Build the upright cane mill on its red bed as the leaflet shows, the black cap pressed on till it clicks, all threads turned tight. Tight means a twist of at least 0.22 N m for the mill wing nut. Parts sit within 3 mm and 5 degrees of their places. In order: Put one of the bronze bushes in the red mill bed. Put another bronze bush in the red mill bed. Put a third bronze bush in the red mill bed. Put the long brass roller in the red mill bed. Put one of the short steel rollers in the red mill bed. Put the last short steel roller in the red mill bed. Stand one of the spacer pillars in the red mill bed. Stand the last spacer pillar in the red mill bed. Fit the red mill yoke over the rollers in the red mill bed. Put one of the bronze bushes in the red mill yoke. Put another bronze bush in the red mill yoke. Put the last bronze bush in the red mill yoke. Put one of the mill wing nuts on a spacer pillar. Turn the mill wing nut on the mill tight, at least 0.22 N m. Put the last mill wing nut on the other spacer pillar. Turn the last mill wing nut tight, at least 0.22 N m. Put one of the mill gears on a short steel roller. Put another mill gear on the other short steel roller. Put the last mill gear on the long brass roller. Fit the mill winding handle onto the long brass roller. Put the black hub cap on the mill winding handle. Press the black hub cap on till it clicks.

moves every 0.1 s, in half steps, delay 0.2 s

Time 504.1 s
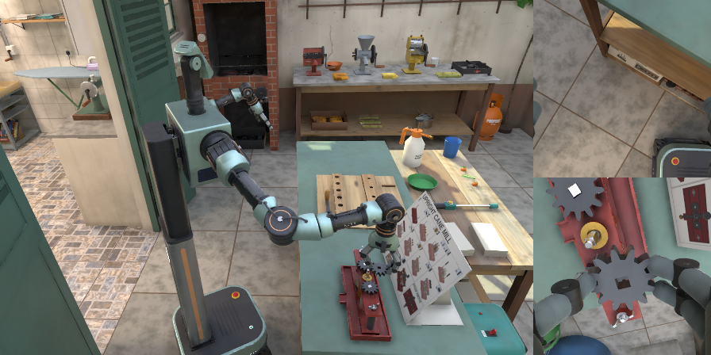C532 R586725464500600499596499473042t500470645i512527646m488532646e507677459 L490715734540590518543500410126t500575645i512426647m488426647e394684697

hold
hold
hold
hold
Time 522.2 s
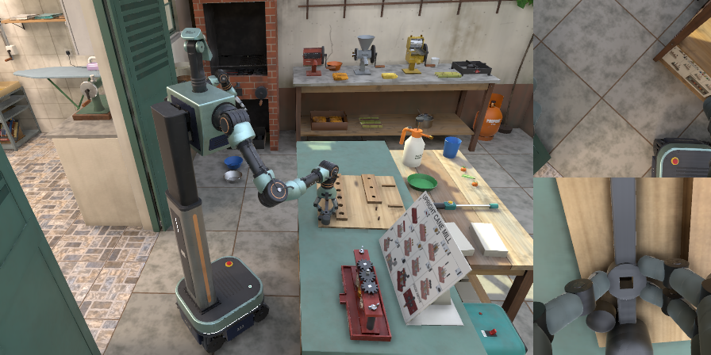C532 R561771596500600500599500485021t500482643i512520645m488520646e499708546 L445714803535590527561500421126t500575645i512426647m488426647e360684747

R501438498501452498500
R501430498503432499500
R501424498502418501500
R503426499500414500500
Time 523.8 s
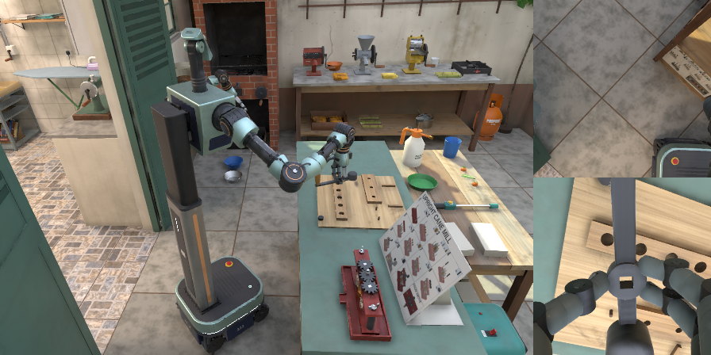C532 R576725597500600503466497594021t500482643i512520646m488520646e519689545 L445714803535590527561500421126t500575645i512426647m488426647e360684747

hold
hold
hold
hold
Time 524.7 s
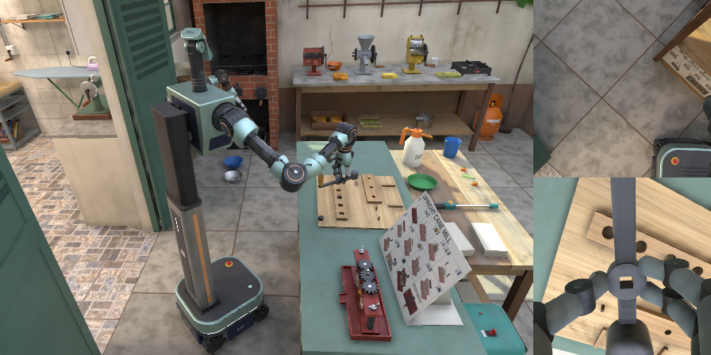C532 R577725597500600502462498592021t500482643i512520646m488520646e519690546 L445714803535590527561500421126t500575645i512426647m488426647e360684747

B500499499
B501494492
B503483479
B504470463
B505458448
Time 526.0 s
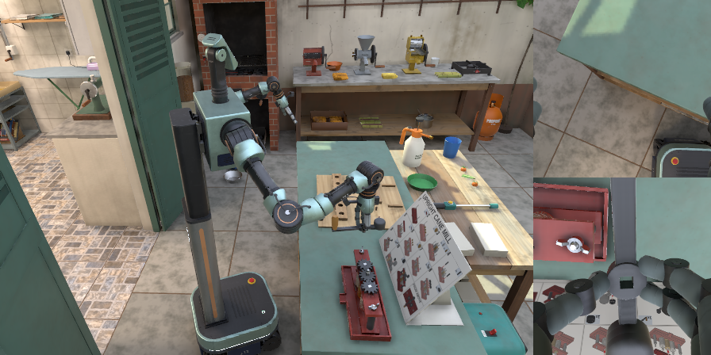C532 R582725508501600502497498600021t500482643i512520646m488520646e510689480 L531714748542590513530500405126t500575645i512426647m488426647e431684726

B503481476
hold
hold
hold
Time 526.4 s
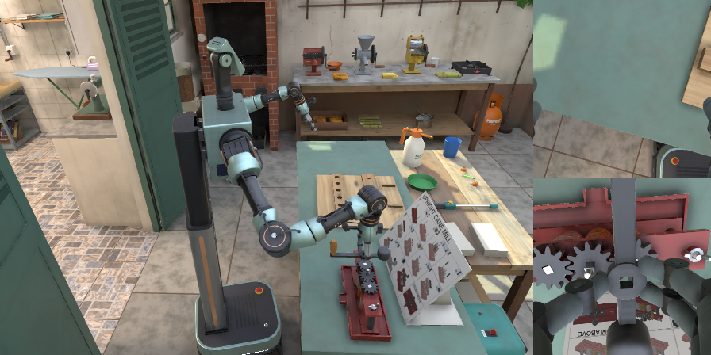C532 R577726477501600503509497600021t500482643i512520646m488520646e501689459 L556714721543590508518500402126t500575645i512426647m488426647e453684712

hold
hold
hold
hold
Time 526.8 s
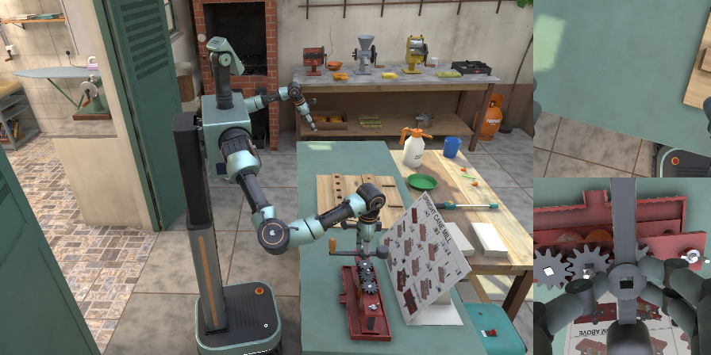C532 R576725480502600502509498600021t500482643i512520646m488520646e501689460 L555715723543590507518499402126t500575645i512426647m488426647e453684713

hold
hold
R501494487500498500500
R507498467501494498500
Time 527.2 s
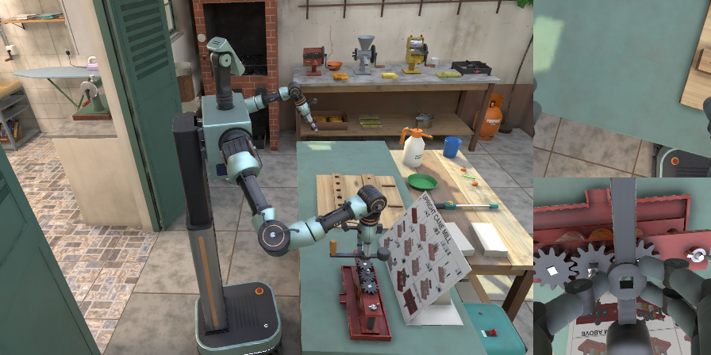C532 R577726478501600502509498600021t500482643i512520646m488520646e501689460 L555714722543590508518500402126t500575645i512426647m488426647e453684712

R511506453499492497500t500528486i500475489m500474489
R511514453499492497500
R506518471
R499518490
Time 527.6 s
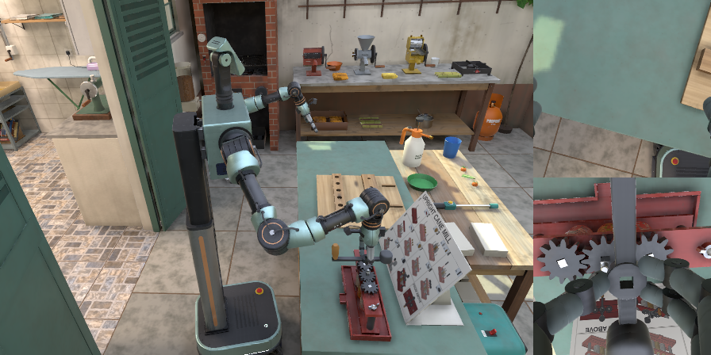C532 R579727471502600502504498600021t500482644i512520646m488520646e501687458 L555714722543590508518500402126t500575645i512426647m488426647e453684712

R496508502500498500500
hold
hold
hold
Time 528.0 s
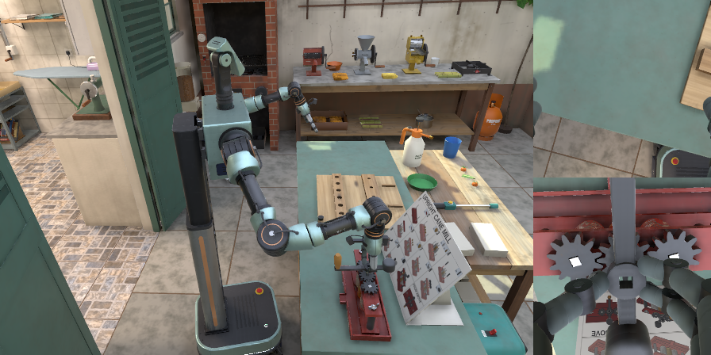C532 R580731469503600503502497600021t500482644i512520646m488520646e500688459 L555714722543590508518500402126t500575645i512426647m488426647e453684712

hold
hold
R497498501498500499500
R497502501
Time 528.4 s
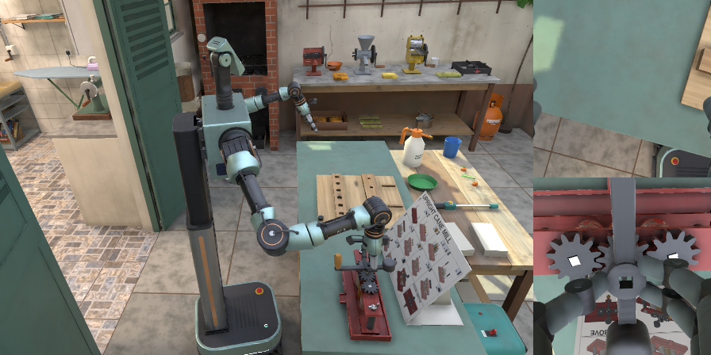C532 R580731469503600502502497600021t500482644i512520646m488520646e500688459 L555714722543590508518500402126t500575645i512426647m488426647e453684712

R497504501498502499500
R496504500
R496506500
R497506501
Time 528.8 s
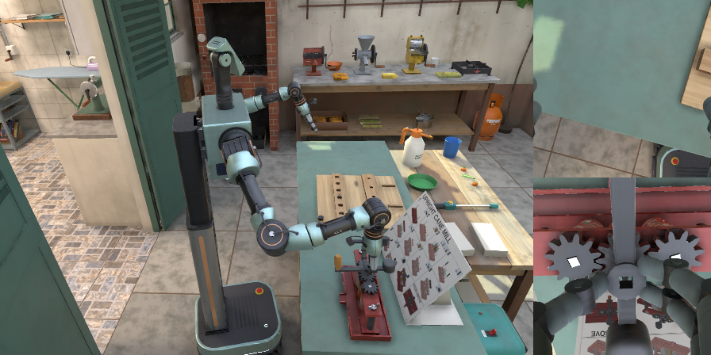C532 R580732469503600501503499600021t500482644i512520646m488520646e500689459 L555714722543590508518500402126t500575645i512426647m488426647e453684712

R497506501
R497506501
R497506501
R497506501
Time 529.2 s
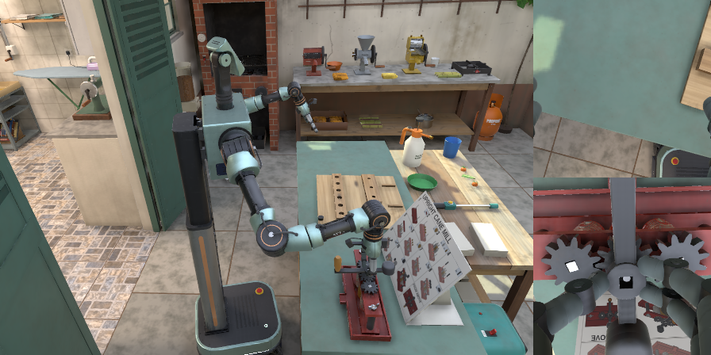C532 R580734469503600501503499600021t500482644i512520646m488520646e500690459 L555714722543590508518500402126t500575645i512426647m488426647e453684712

R497508501
R497506501
R497504501500502500500
R497504501500504500500
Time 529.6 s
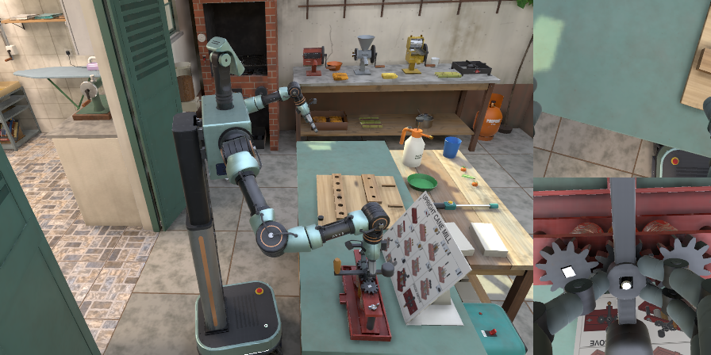C532 R580737469503600501503499600021t500482644i512520646m488520646e499691460 L555714722543590508518500402126t500575645i512426647m488426647e453684712

R497502501
R497500501
hold
hold
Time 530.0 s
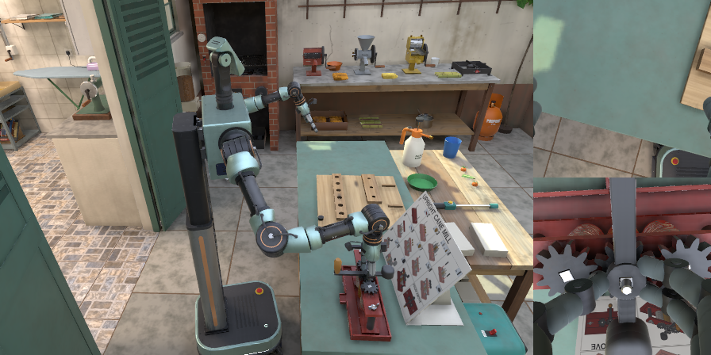C532 R580738469503600501505499600021t500482644i512520645m488520646e499692460 L555714722543590508518500402126t500575645i512426647m488426647e453684712

R498496499
hold
hold
R497496501
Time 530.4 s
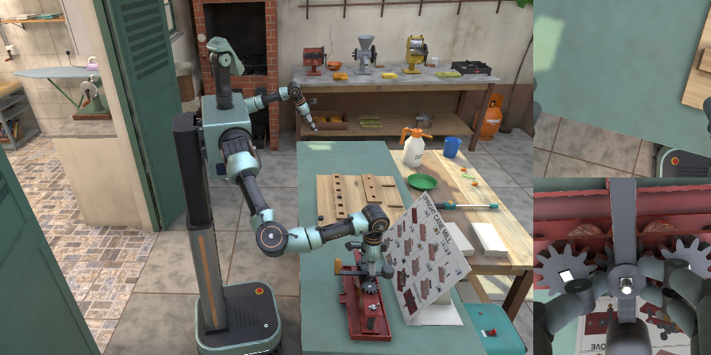C532 R580738469503600501505498600021t500482644i512520645m488520646e499692460 L555714722543590508518500402126t500575645i512426647m488426647e453684712

hold
hold
hold
hold
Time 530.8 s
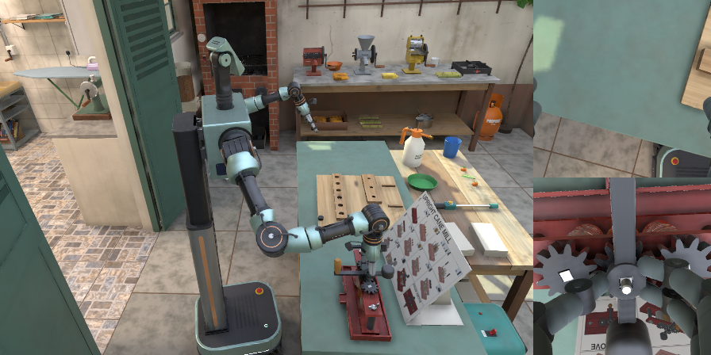C532 R580738469503600501505499600021t500482644i512520645m488520646e499692460 L555714722543590508518500402126t500575645i512426647m488426647e453684712

R498498499t500523489i500480492m500479492
Rt500509497i500492498m500492498
Rt500499500i500501500m500501500
Rt500498500i500502500m500502500
Rt500497500i500503500m500503500
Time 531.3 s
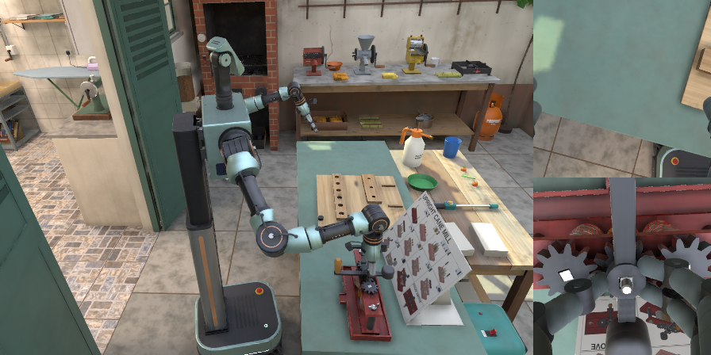C532 R580738469503600501505499600023t500481644i512520646m488521646e499692461 L555714722543590508518500402126t500575645i512426647m488426647e453684712

hold
Ri500502500m500502500
hold
R496496500t500498500
R496476500t500497500i500501500m500501500
R496452500t500497501m500501500
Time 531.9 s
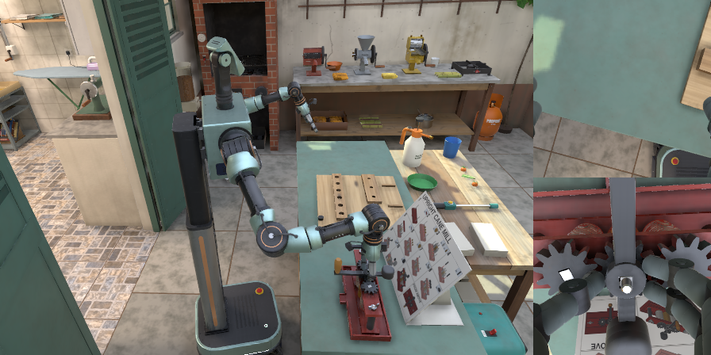C532 R580738469503600501505499600029t500478644i512524646m488524646e499692461 L555714722543590508518500402126t500575645i512426647m488426647e453684712

R498422499t500497501i500501501
R493408503i500501501
R475422525499488502500
R451456552498476503500
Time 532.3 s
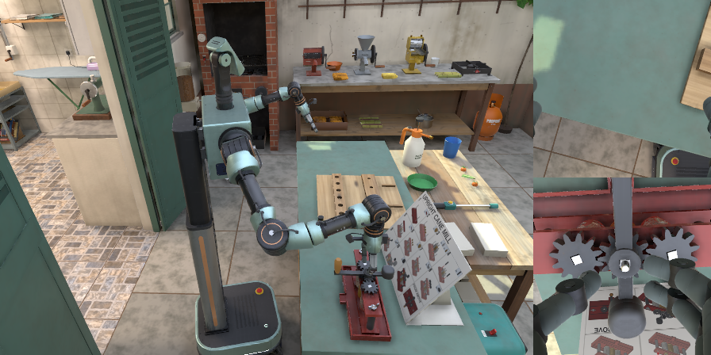C532 R580726469503600501505499600034t500474645i512525646m488525646e500687458 L555714722543590508518500402126t500575645i512426647m488426647e453684712

R433482569498468503500i500499500
R428494573499468502500
R436498564501472503500
R453500548501478503500
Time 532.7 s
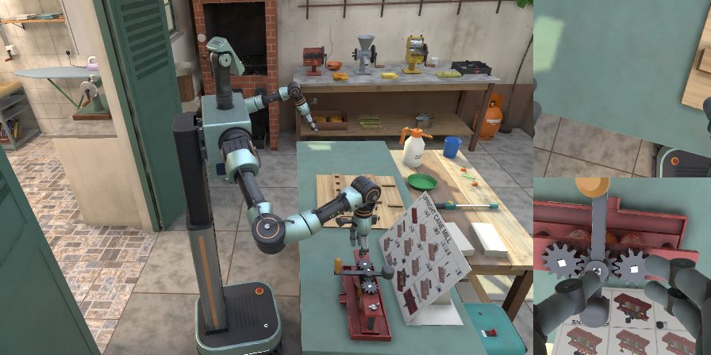C532 R570718480502600500488501599035t500474645i512525647m488525646e497679453 L555714722543590508518500402126t500575645i512426647m488426647e453684712

R474500526501488503500
R489500510
hold
hold
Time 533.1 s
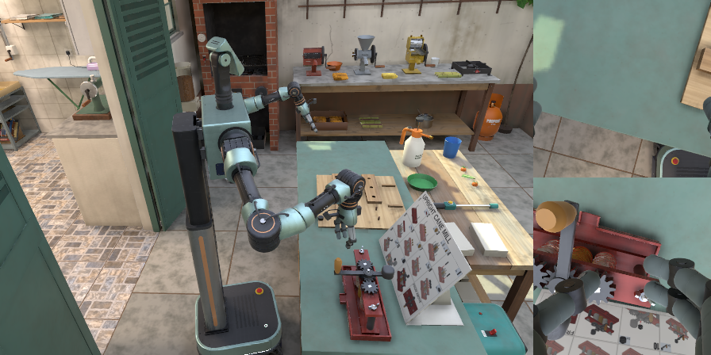C532 R562718489500600499475501597034t500474645i512525647m488525646e494674450 L555714722543590508518500402126t500575645i512426647m488426647e453684712

hold
hold
R497498498
R498498496
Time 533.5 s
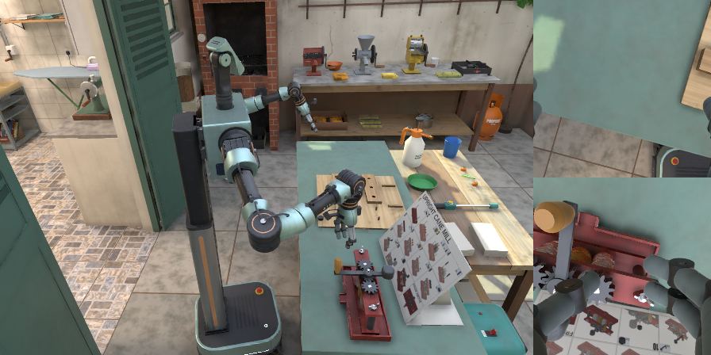C532 R562718489500600499475501597034t500474645i512525647m488525646e494673449 L555714722543590508518500402126t500575645i512426647m488426647e453684712

hold
hold
hold
B500502502
B498511507
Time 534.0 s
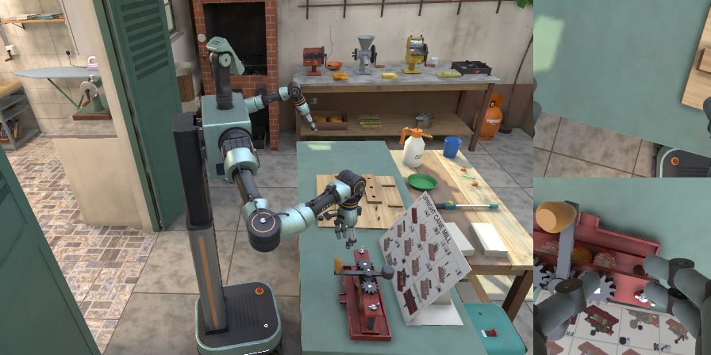C532 R562718488500600500475500597034t500474645i512525647m488525646e494673449 L555714722543590508518500402126t500575645i512426647m488426647e453684712

B496524516
B494537525
B493548533
B491558539
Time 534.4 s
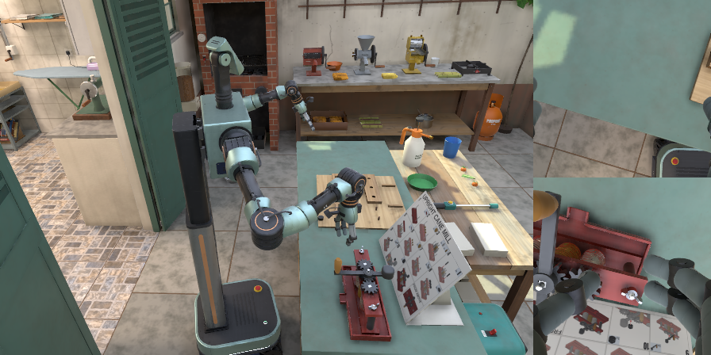C532 R563719496500600500473500596034t500474645i512525647m488525646e495673454 L549713730543590510521500402126t500575645i512426647m488426647e449684717

B489562542
B488564544
B488564545
B490558541
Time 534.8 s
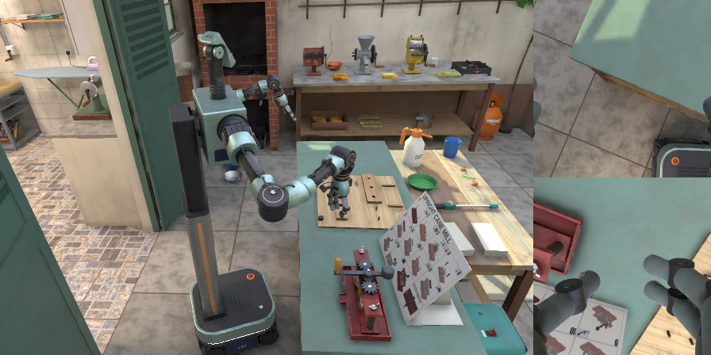C532 R562718541500600500460500592034t500474645i512525647m488525646e501673491 L517715771541590514534500406126t500575645i512426647m488426647e418684744

B491552537
B493544531
B495532522
B497519514
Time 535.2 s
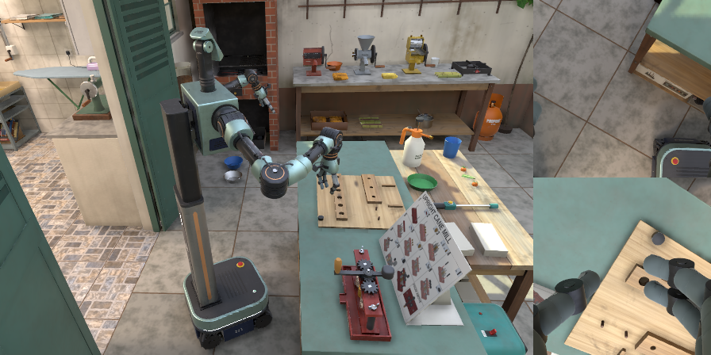C532 R557718572500600499451501587034t500474645i512525647m488525646e502673513 L490714796540590518543499409126t500575645i512426647m488426647e398684758

hold
hold
hold
hold
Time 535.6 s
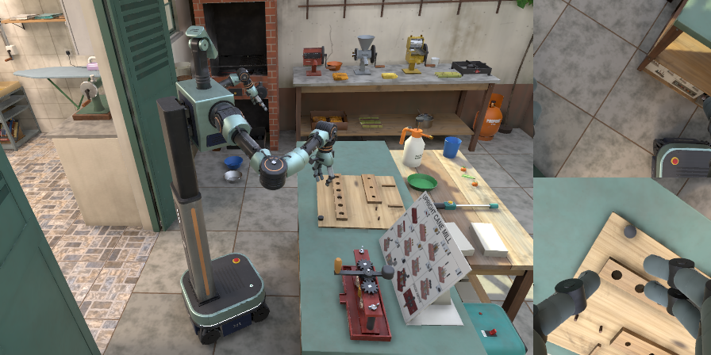C532 R555718583500600499448501586034t500474645i512525647m488525646e501673525 L480715805539590519546499411126t500575645i512426647m488426647e387684765

hold
hold
hold
hold
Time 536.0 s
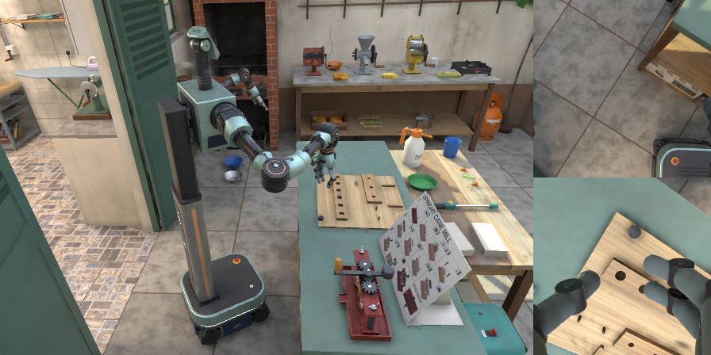C532 R556718582500600500448500586034t500474645i512525647m488525646e502673524 L481714804539590520546500411126t500575645i512426647m488426647e387684764

hold
hold
R497518508
R494540520
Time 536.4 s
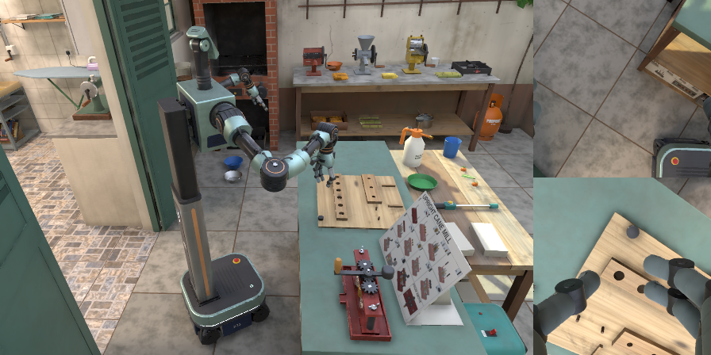C532 R556718581500600500448500586034t500474645i512525647m488525646e502673524 L481714803539590520546500411126t500575645i512426647m488426647e387684764

R493568522
R496586514
R495596508500502500500
R495600504
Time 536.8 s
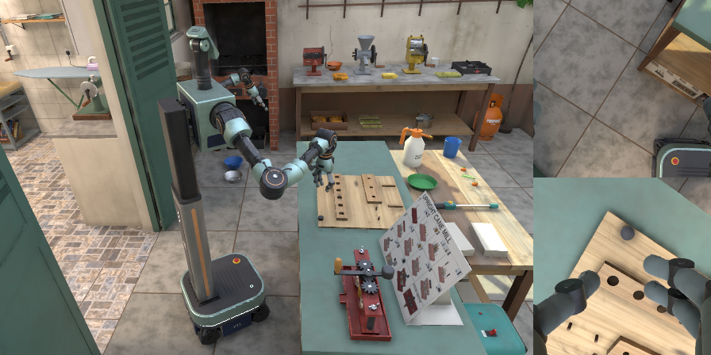C532 R555731585500600500448500586034t500474645i512525647m488525646e499690532 L481714804539590520546500411126t500575645i512426647m488426647e387684764

R497598501
R497596501
R497584501
R497570501
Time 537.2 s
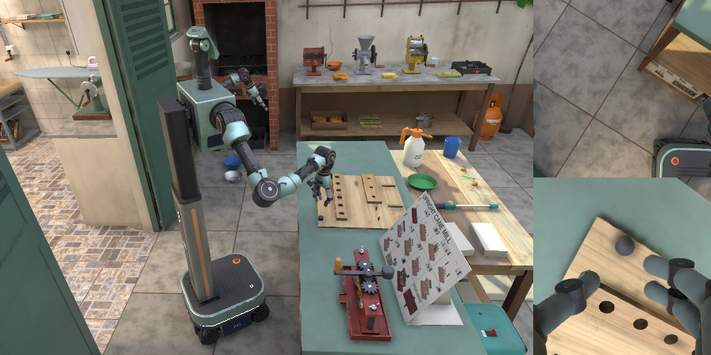C532 R555750586500600500449500586034t500474645i512525647m488525646e493702538 L481714803539590520546500411126t500575645i512426647m488426647e387684764

R498540499
hold
hold
hold
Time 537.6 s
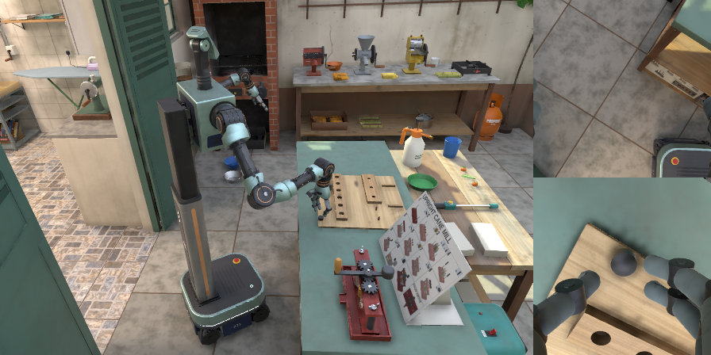C532 R555762586500600500449500586034t500474645i512525647m488525646e488710544 L481714804539590520546500411126t500575645i512426647m488426647e387684764

hold
hold
R500498500
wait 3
R498518499
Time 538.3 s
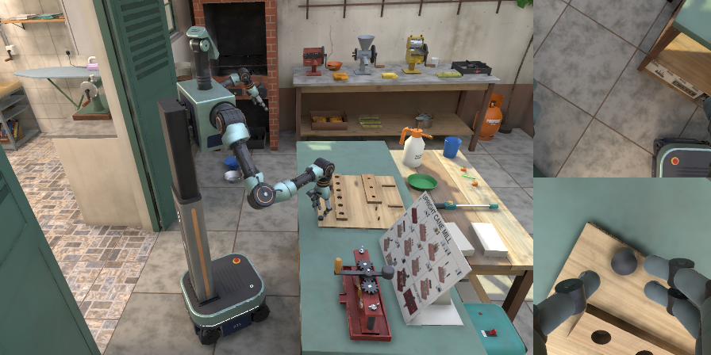C532 R555762587500600500449500586034t500474645i512525647m488525646e488710544 L481714804539590520546500411126t500575645i512426647m488426647e387684764

R498536499
R497540501502502501500
R500530500
R498516499500500500500
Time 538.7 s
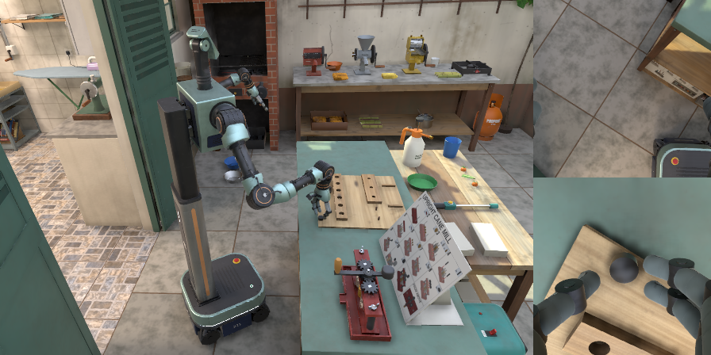C532 R555768587500600500449500586034t500474645i512525647m488525646e486712546 L481714804539590520546500411126t500575645i512426647m488426647e387684764

hold
hold
Rt500504500i500495500m500496500
Rt500512500i500488500m500489500
Ri500488500m500489500
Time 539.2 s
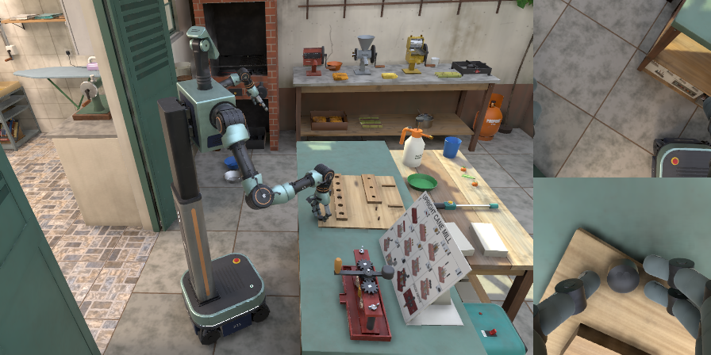C532 R555770587500600500449500586034t500474645i512525647m488525646e486713547 L481714804539590520546500411126t500575645i512426647m488426647e387684764

Rt500510500i500494500m500490500
Rt500501500m500499500
Rt500513494i500489495m500491496
Rt500524488i500480491m500483492
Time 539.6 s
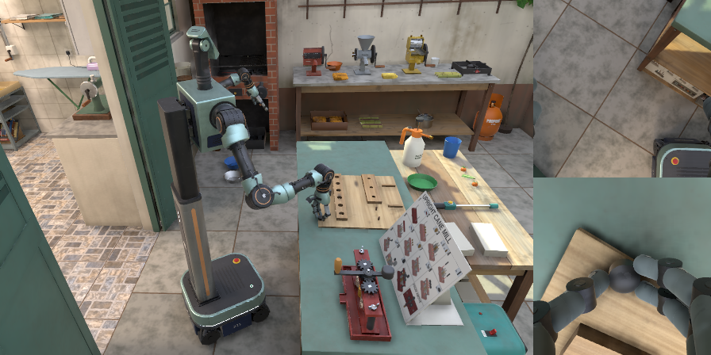C532 R555770587500600500449500586019t500481646i512517648m488517647e486713547 L481714804539590520546500411126t500575645i512426647m488426647e387684764

Rt500529484i500476489m500479490
Rt500529484i500476489m500478490
Rt500530483i500475488m500477489
Rt500530483i500474488m500476489
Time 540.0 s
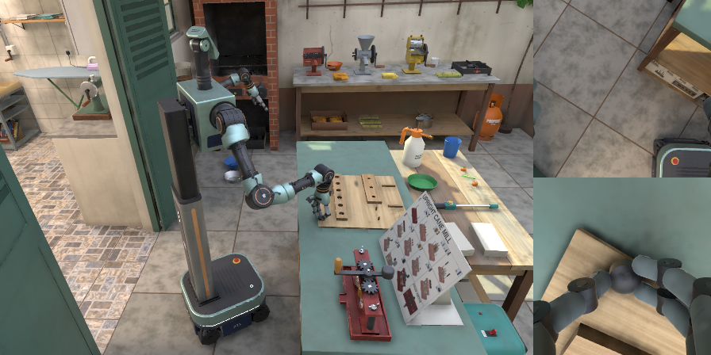C532 R555770587500600500449500586015t500484645i512516647m488516646e486713547 L481714804539590520546500411126t500575645i512426647m488426647e387684764

Rt500530482i500473487
Rm500475488
R499494497
R499474497
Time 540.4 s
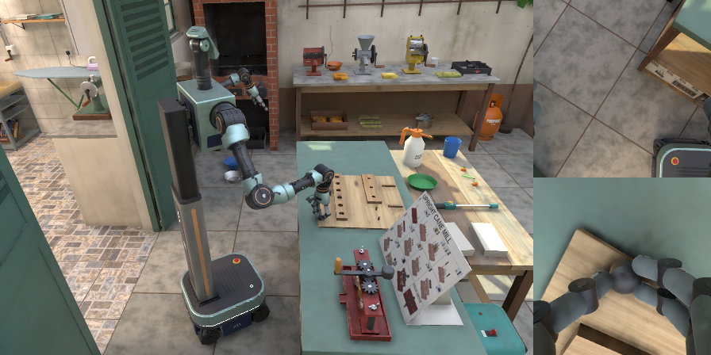C532 R555770587500600500449500586015t500484644i512516647m488516646e486713547 L481714804539590520546500411126t500575645i512426647m488426647e387684764

R501450498
R502426497
R506410494502498501500
R512402489
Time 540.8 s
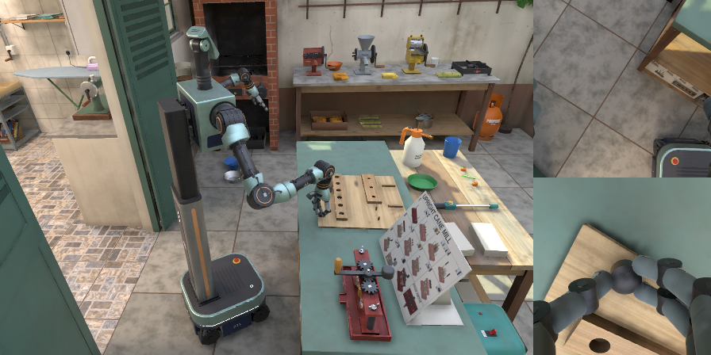C532 R555763587500600500449500586015t500484644i512516647m488516646e487711545 L481714804539590520546500411126t500575645i512426647m488426647e387684764

R517402485
R526404478503500502500
R536410473
R547422466
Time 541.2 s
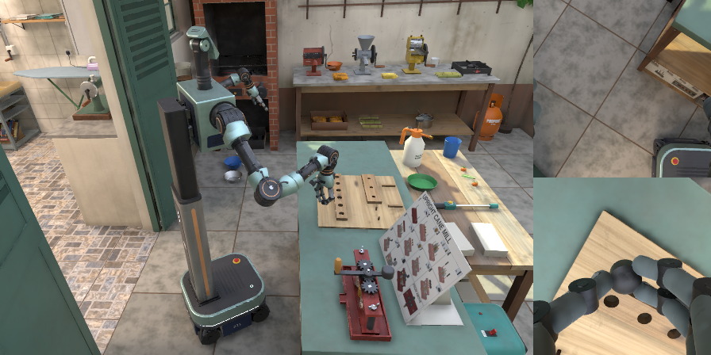C532 R559741584499600501449498586015t500484644i512516647m488516646e497697536 L481714804539590520546500411126t500575645i512426647m488426647e387684764

R559432459502498501500
R565450453
R568466453502498501500
R560482457
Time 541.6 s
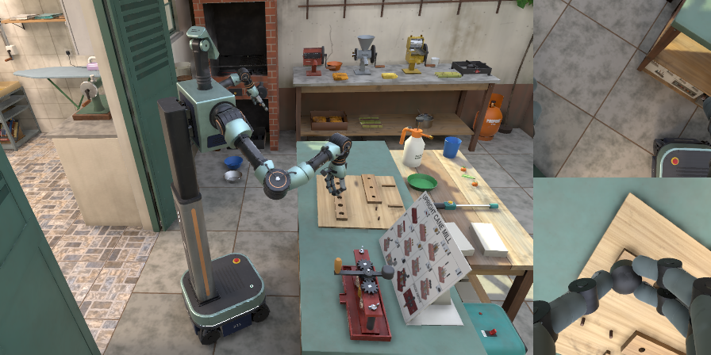C532 R569728577498600503448497585015t500484644i512516647m488516646e503690535 L481714804539590520546500411126t500575645i512426647m488426647e387684764

R544492468
R522498483
hold
R497498498
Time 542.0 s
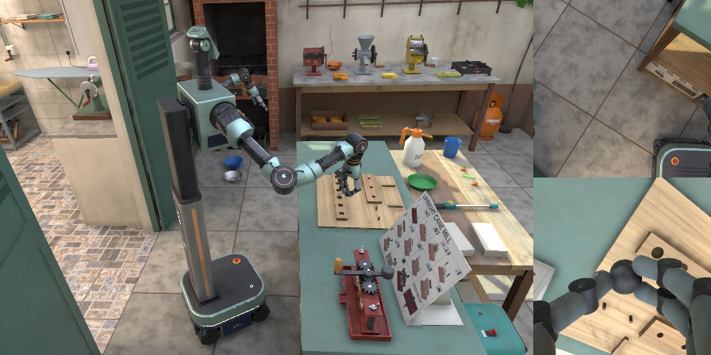C532 R581724570497600504448495585015t500484644i512516647m488516646e510689541 L481714804539590520546500411126t500575645i512426647m488426647e387684764

hold
R498498499
B503493493
B508482481
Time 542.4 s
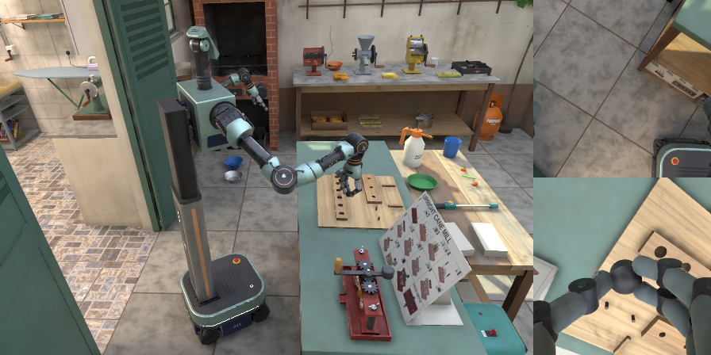C532 R581724569498600503448496585015t500484644i512516647m488516646e511690542 L481714803539590520546500411126t500575645i512426647m488426647e387684765

B514468467
B519457456
B522447446
B524442441
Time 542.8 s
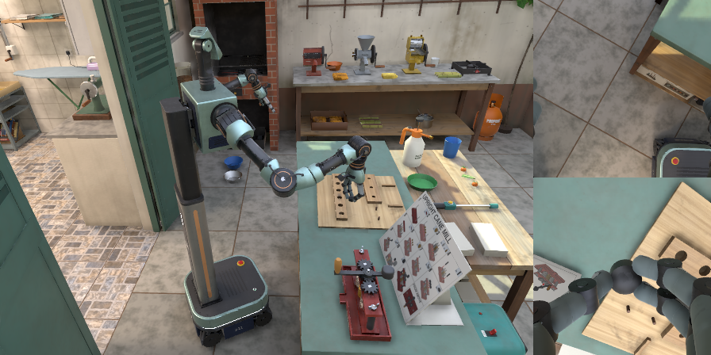C532 R582723554498600503453497588015t500484644i512516647m488516646e512690533 L498715794541590517540499408126t500575645i512426647m488426647e399684761

R497500493502500501500 B524441440
B523441440
R492494502 B520448446
B518456454
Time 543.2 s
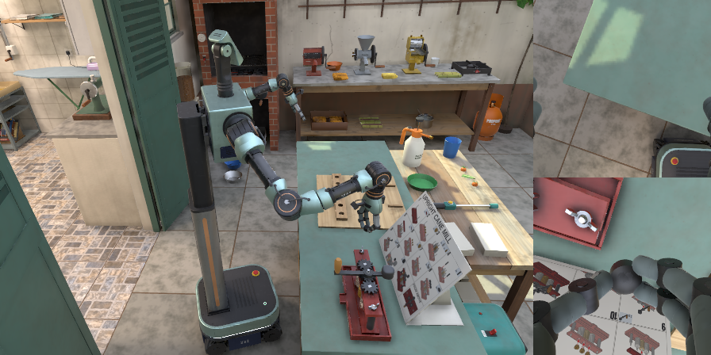C532 R587725502498600504471495596015t500484644i512516647m488516646e512689493 L550714754543590509522500402126t500575645i512426647m488426647e448684740

B514467465
B509480478
hold
Rt500529484i500472486
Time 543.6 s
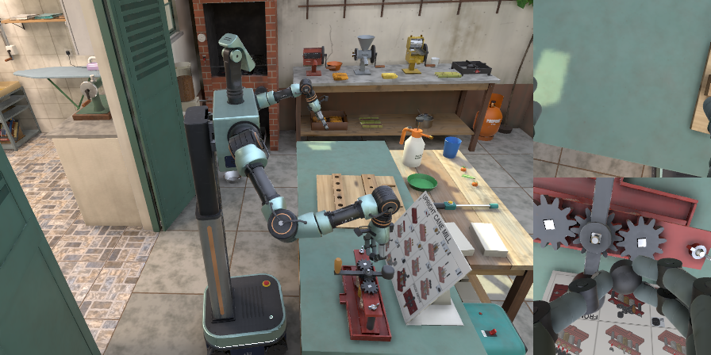C532 R584725473498600505481495598015t500484644i512516647m488516646e508689473 L574714727543590505511500401126t500575645i512426647m488426647e471684726

hold
hold
hold
hold
